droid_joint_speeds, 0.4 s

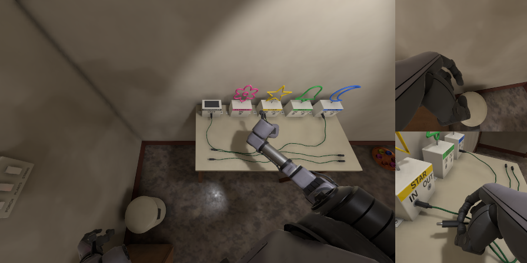R joints -16 33 95 -8 -86 145, 320 -593 52, 38 -21 -90, -60 -80 -6, 0, tips 14 36 108, 21 51 110, 5 45 63, -12 43 56, -28 40 51. L joints -26 6 134 -13 -79 80, 332 324 138, 31 -33 -89, -40 -90 20, 10, tips 15 -29 108, 22 -64 109, 5 -44 74, -11 -40 66, -27 -37 59. Torso joints 540. Base. Head -34 64. Camera 211 -35 832, 36 -24 -90, -56 -83 0

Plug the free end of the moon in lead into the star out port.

[0.42, 0.14, -0.74, 0.32, -0.13, 0.37, 1.00, 0.000, 0.000, 0.000, 0.000, 0.000, 0.000, 0.000, 0.000, 0.000, 0.000, 0.000, 0.000, 0.000, 0.000, 0.000, 0.00, 0.01, 0.00, 0.00, 0.00, 0.00, 0.90, 0.000, 0.000, 0.000, 0.000, 0.000, 0.000, 0.000, 0.000, 0.000, 0.000, 0.000, 0.000, 0.000, 0.000, 0.000, 0.000, 0.000, 0.000, 0.000, 0.00, 0.00]
